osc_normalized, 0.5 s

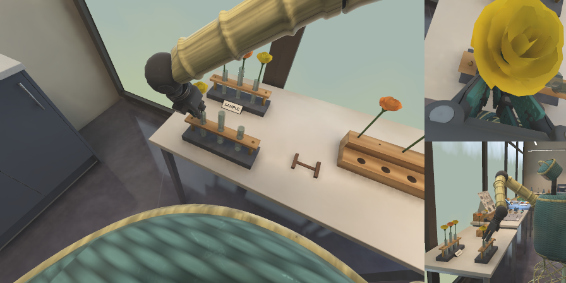R 535 268 170, 50 -5 -86, -8 -100 1, 6. Camera 119 31 601, 57 25 -79, 41 -91 0

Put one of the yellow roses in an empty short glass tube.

[0.000, 0.000, -0.002, 0.000, 0.000, 0.000, 0.80]
